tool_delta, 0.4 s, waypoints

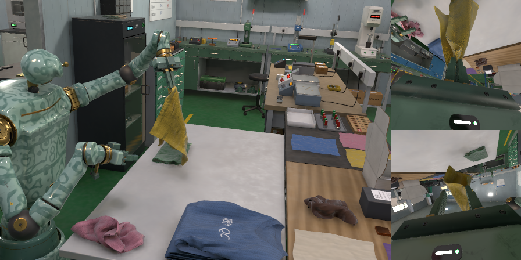R -219 593 1334, 57 34 75, -80 0 60, 45. L -79 370 1562, 28 85 -45, 84 1 54, 4. Base. Camera 1599, 2 34 94, 100 -5 0

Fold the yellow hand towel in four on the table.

R490508511506502501500 L500500500500500500497 B500500500
